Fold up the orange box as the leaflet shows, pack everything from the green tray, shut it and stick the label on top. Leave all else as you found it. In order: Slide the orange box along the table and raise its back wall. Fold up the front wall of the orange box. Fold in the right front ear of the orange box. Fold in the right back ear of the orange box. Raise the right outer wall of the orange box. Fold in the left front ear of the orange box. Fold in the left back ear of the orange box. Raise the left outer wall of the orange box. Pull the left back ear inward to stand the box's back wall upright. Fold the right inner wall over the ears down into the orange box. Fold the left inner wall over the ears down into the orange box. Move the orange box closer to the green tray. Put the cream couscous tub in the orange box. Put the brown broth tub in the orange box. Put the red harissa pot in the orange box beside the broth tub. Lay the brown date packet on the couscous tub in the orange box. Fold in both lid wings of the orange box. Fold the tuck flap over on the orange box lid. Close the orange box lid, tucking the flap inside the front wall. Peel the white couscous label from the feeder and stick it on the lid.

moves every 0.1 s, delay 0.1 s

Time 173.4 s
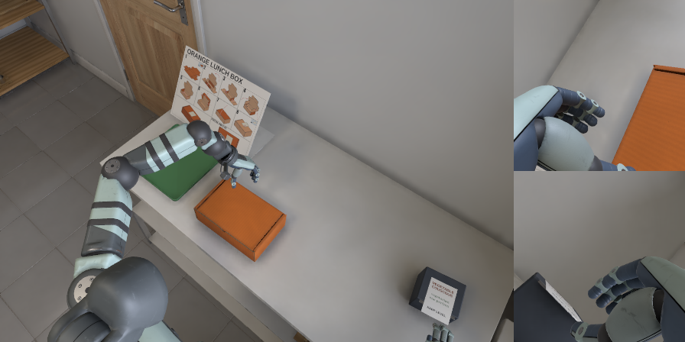C555 R621773304541556572527417549028t513519604i518559605m503560605r490560602e564724228 L489748410495597478411486458060t513497605i518424605m503424605r489424602e411695381

R512503522501501499500
R509502518
R505500510
hold
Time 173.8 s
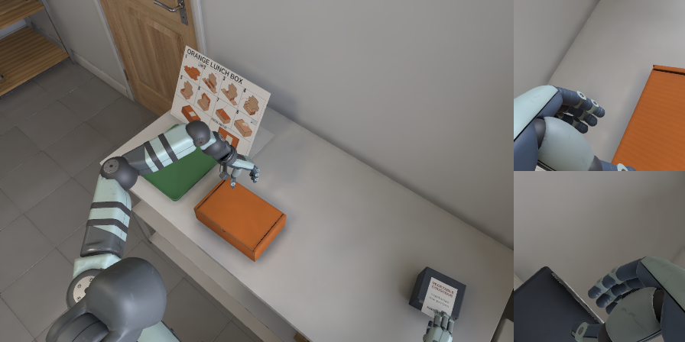C555 R625775313542554573527416547028t513519604i518559605m503560605r490560602e562730237 L489748410495598478411486457060t513497605i518424605m503424605r489424602e411695381

hold
hold
hold
hold
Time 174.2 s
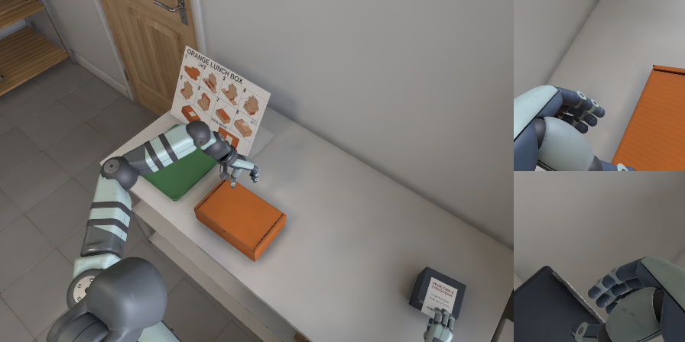C555 R626775313542554573527416547028t513519604i518559605m503560605r490560602e562729236 L489748410495598478411486457060t513497605i518424605m503424605r489424602e411695381

Rt500503500i500497500m500496500r500496500
Rt500505500i500495500m500495500r500495500
Rm500495500r500494500
Rt500504500i500495500m500495500r500494500
Rt500504500i500495500m500495500r500494500
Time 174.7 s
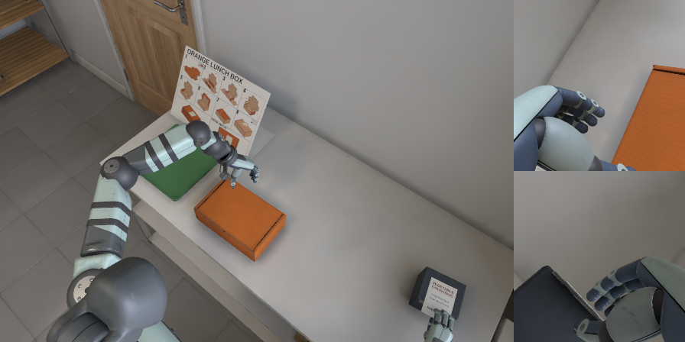C555 R626775313542554573527416547019t513523604i518555605m503555605r490555602e562729236 L489748410495598478411486457060t513497605i518424605m503424605r489424602e411695381

Ri500495500m500495500r500494500
Rt500504500i500495500m500495500r500494500
Rt500504500i500495500r500494500
Rt500504500i500494500m500500499r500494500
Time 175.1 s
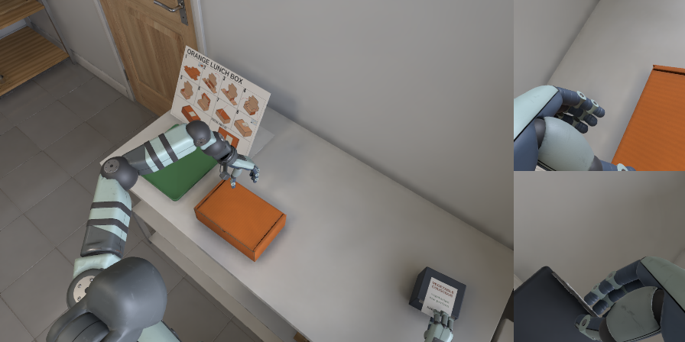C555 R626775313542554573527416547009t513528604i518549606m503550606r489547603e562729236 L489748410495598478411486457060t513497605i518424605m503424605r489424602e411695381

Rt500504500i500500499r500499499
Rt500504500
Rt500504500i500501499
Rt500505500
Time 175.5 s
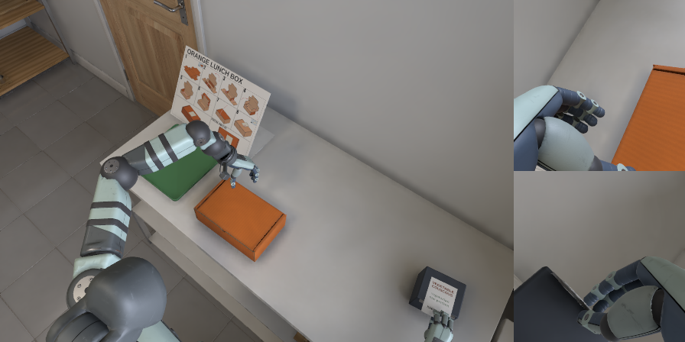C555 R626775313542554573527416547005t513532604i518549605m503550605r489547603e562729236 L489748410495598478411486457060t513497605i518424605m503424605r489424602e411695381

Rt499505500i500501500
Rt500503499i500498500
Rt500505498i500496499m500498500
Rt500505497
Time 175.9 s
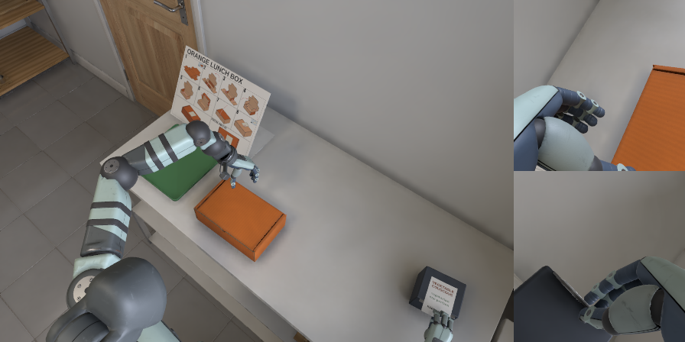C555 R626775313542554573527416547003t513535605i518550605m503551605r489548603e562729236 L489748410495598478411486457060t513497605i518424605m503424605r489424602e411695381

Rt500506498i499495499m500497500
Rm500497499
R499500499
Rt501507497i500495498m501496498r500498499
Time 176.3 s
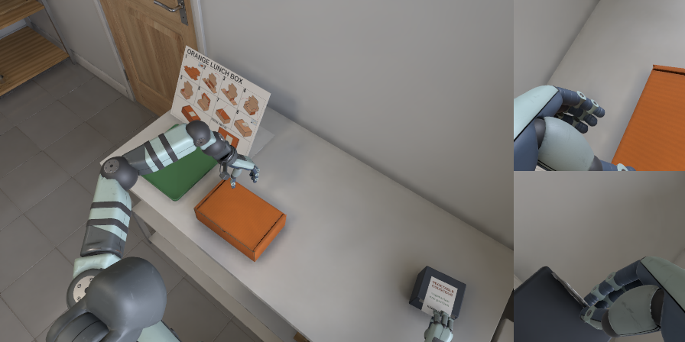C555 R626775313542554573527416547001t513536604i517549606m503550605r489548602e562729237 L489748410495598478411486457060t513497605i518424605m503424605r489424602e411695381

Rt501508497i500494498
R499496499t501509496
R498489498i500494498
R496479495t501508497i500493498m500496499
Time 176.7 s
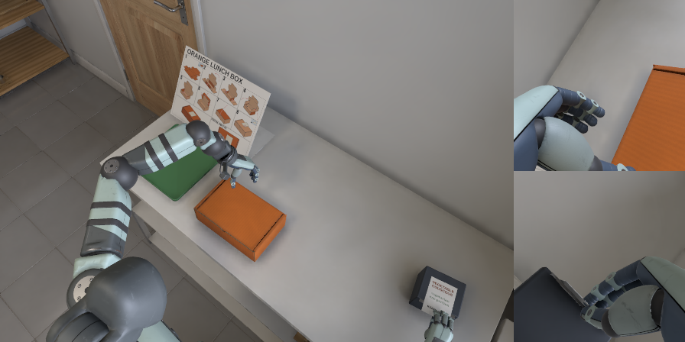C555 R626774313542554573527416547000t513537603i518548605m504549605r489547602e562729236 L489748410495597478411486457060t513497605i518424605m503424605r489424602e411695381

R493469489r501498499
R490461486i499494498e506465468
R486458487e502465465
R478463498501498500500
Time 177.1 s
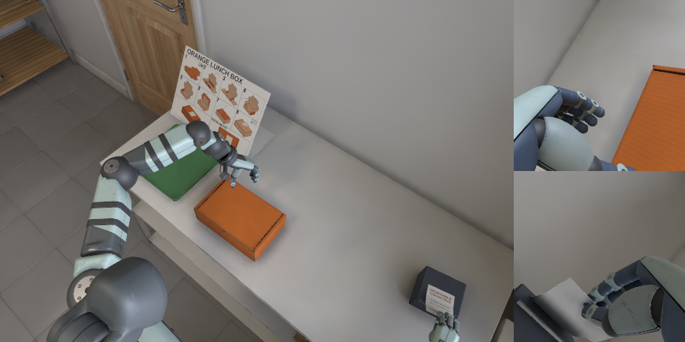C555 R623762309543555572527416547000t513538603i518547605m504548605r490546601e565717227 L489748410495598478411486457060t513497605i518424605m503424605r489424602e411695381

R467473515501497500500r500501500
R458482531501496499500
R452487539501496499500
R450489542501496500500
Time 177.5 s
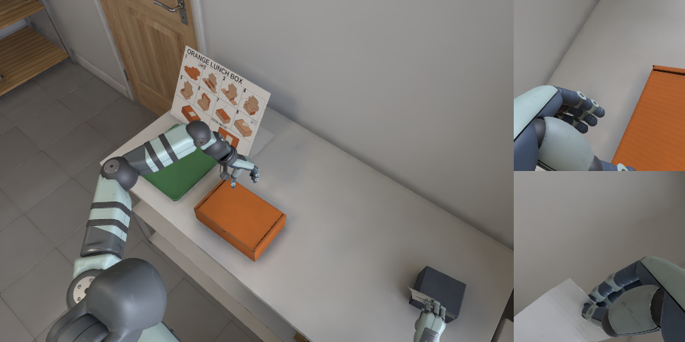C555 R609752316540554574525416547000t513538603i517547605m504548605r490546601e565707220 L489748410495598478411486457060t513497605i518424605m503424605r489424602e411695381

R449490543501496500500
R449490543502496499500e503504532
R450491543502496499500e501506534
R451491543501496500500
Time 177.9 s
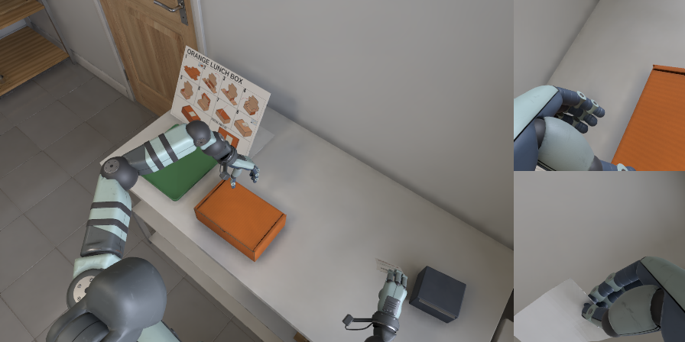C555 R588748335536552577522414547000t513538603i517547605m504548605r490547601e567707231 L489748410495597478411486457060t513497605i518424605m503424605r489424602e411695381

R450490543501496500500t501505498m500497498
R450490542501496499500
R450490542501496499500
R450490543501496500500
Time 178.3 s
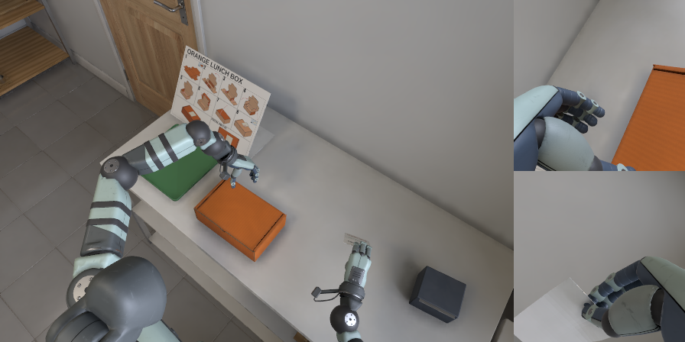C555 R565744356531550580518414547000t513538603i517547605m504547604r490547601e565708252 L489748410495597478411486457060t513497605i518424605m503424605r489424602e411695381

R450491543501496500500e486509545
R461493533501497499500e487509534
R481496514e493504517
R496497502
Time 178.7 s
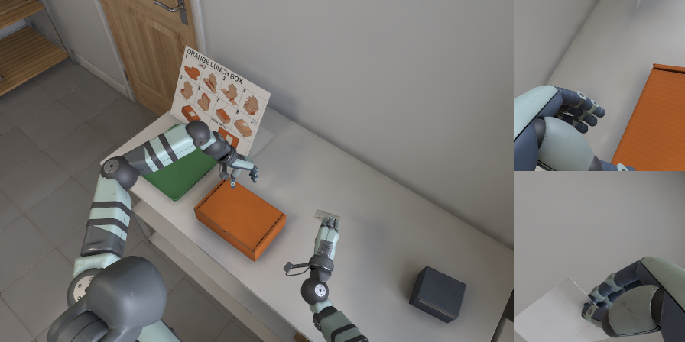C555 R549741370529550582516413547000t513538603i517547605m504547604r490547601e561710265 L488748411495597478411486457060t513497605i518424605m503424605r489424602e411695380

R501499497
hold
hold
hold
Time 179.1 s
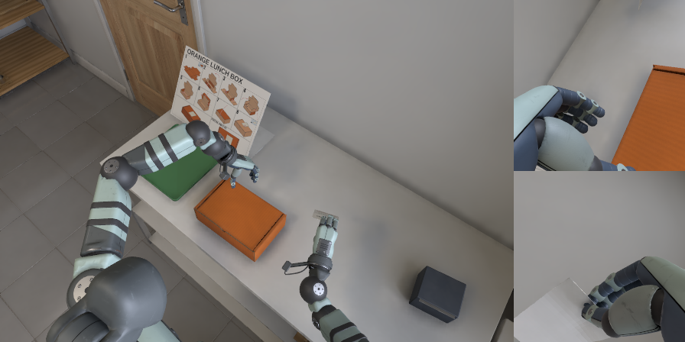C555 R549741370529549582516413547000t513538603i517547605m504547604r490547601e560710266 L489748410495598478411486457060t513497605i518424605m503424605r489424602e411695381

R500499498
hold
hold
Ri500494497
hold
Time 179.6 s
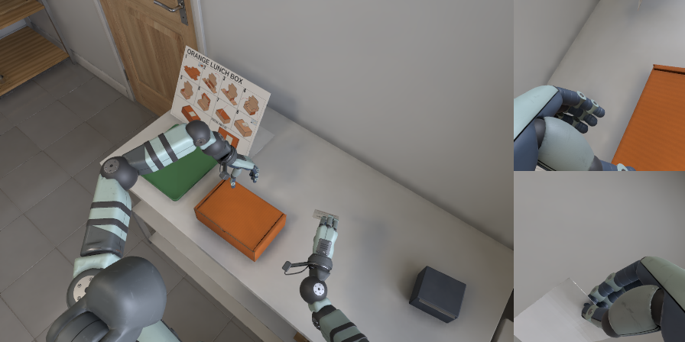C555 R549741370528549582516413547000t513538603i517547605m504547604r490547601e560710266 L489748410495597478411486457060t513497605i518424605m503424605r489424602e411695381

hold
B497505497
B493513491
B487522483
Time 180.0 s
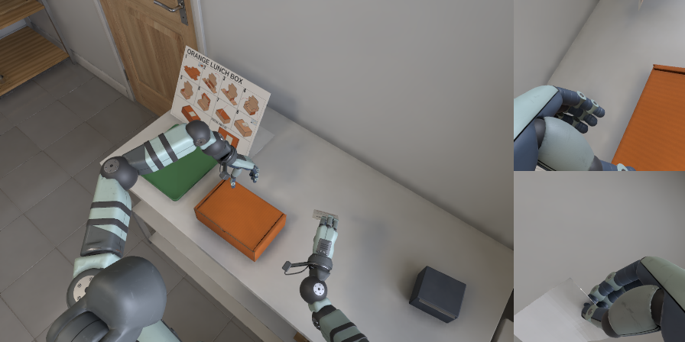C555 R549741370529549582516413547000t513538603i518546604m504547604r490547601e560710266 L489748410495597478411486458060t513497605i518424605m503424605r489424602e411695381

B482531477
B477539472
B474546467
B471552463
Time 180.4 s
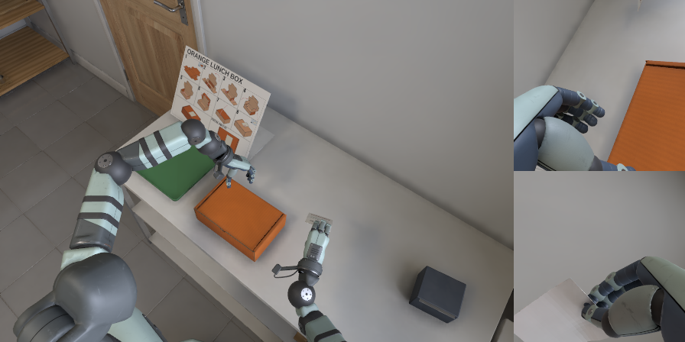C555 R543741366534549580519413546000t513538603i518546604m504547604r490547601e546710261 L484748410494598479408486463060t513497605i518424605m503424605r489424602e404695385

B468556460
R499500500 B467559458
B466561456
B467561456
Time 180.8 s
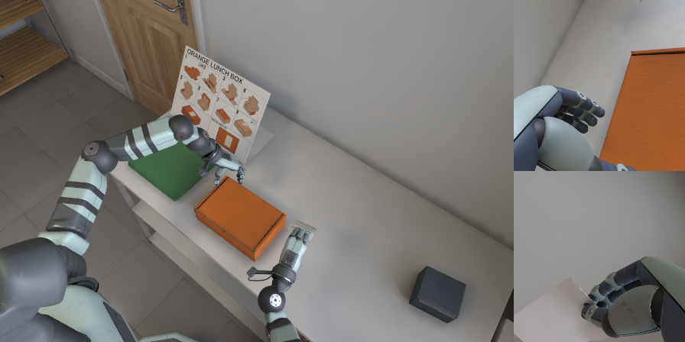C555 R528741360543549576524413543000t513538603i518546604m504547604r490547601e520710255 L476748410491597480404486474060t513497605i518424605m503424605r489424602e394695395

B467560457
B469556459
B471552462
B474546467
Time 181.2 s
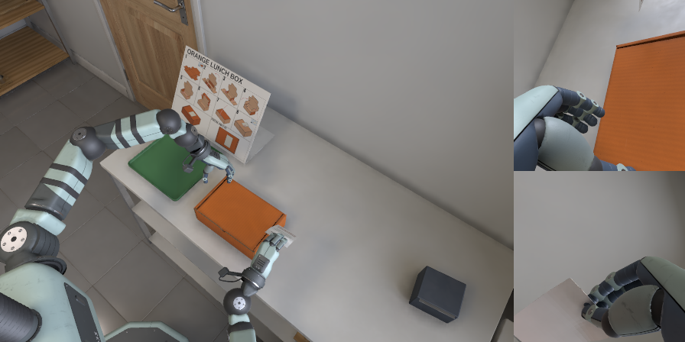C555 R512741356552549570529413540000t513538603i518546604m504547604r490547601e491710253 L467748412489597481402486487060t513497605i518424605m503424605r489424602e384695407

B477539472
B481531477
B487523483
B492514490
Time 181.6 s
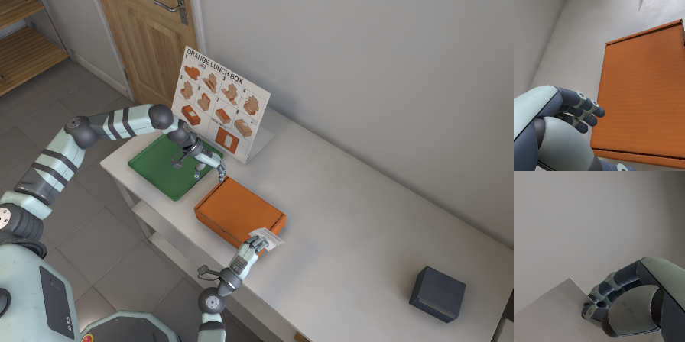C555 R500741354558549564533413537000t513538603i518546604m504547604r490547601e469710253 L460748414487597482401486496060t513497605i518424605m503424605r489424602e377695417

hold
hold
hold
hold
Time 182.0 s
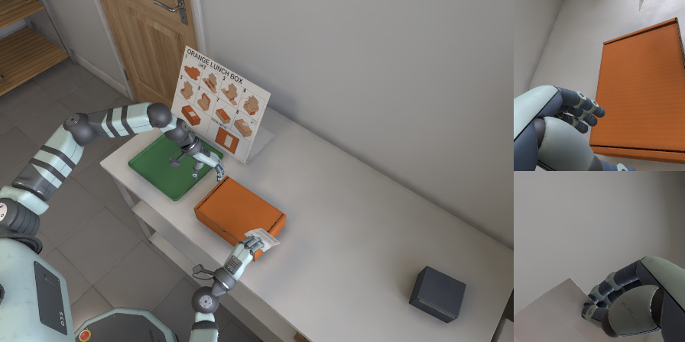C555 R499741353559549564533413537000t513538603i518546604m504547604r490547601e467710253 L460748415487597482401486497060t513497605i518424605m503424605r489424602e377695418

hold
hold
hold
hold
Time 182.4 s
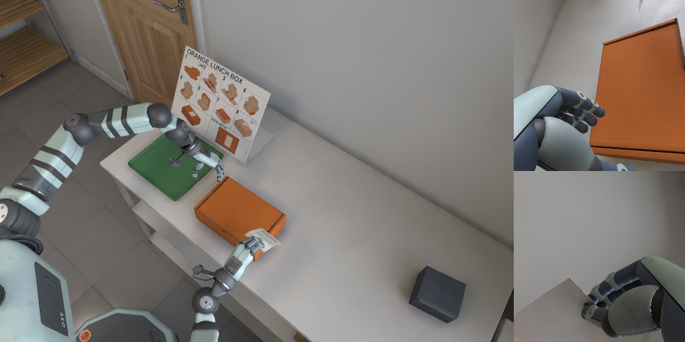C555 R499741353559549564533413537000t513538603i518546604m504547604r490547601e467710253 L459748415487597482401486497060t513497605i518424605m503424605r489424602e376695418

R489503522501498500500
R478506547501497499500
R472508560501496499500
R472507559501497499500e485518549
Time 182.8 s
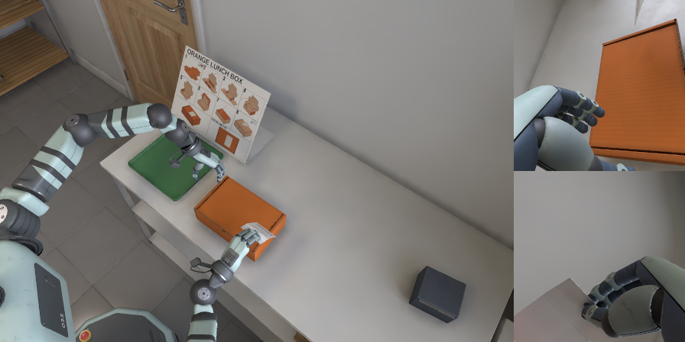C555 R495742363558549566532413537000t513538603i518546604m504547604r490547601e466712262 L460748414487598482401486497060t513497605i518424605m503424605r489424602e376695418

R472507557501497499500e481520548
R474507552501497500500e479517545
R483504532501497500500e485510528
R494500510e494504510
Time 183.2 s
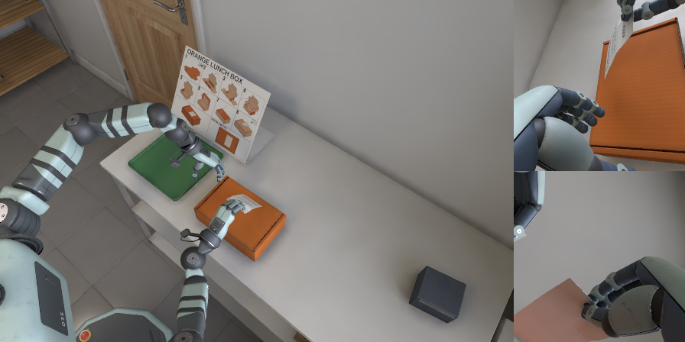C555 R484746388555547569529412537000t513538603i518546604m504547604r490547601e459720283 L459748415487597482401486497060t513497605i518424605m503424605r489424602e376695418

Re499502501
hold
R500501498 L500500498
R499511499 L506506498
